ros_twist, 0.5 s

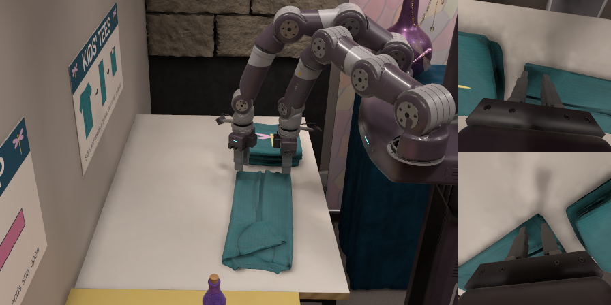R 481 -204 50, -1 0 -100, -42 -91 0, 29. L 337 -198 51, 0 -7 -100, 0 100 -7, 29. Base. Camera 435 1358 967, 5 -87 -49, -100 -6 2

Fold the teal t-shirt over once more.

right_twist: {linear: {x: -0.003, y: 0.003, z: -0.047}, angular: {x: 0.00, y: 0.00, z: 0.00}}
right_gripper: {position: 0.029}
left_twist: {linear: {x: 0.002, y: -0.003, z: -0.046}, angular: {x: 0.11, y: 0.00, z: 0.00}}
left_gripper: {position: 0.029}
cmd_vel: {linear: {x: 0.000, y: 0.000}, angular: {z: 0.000}}
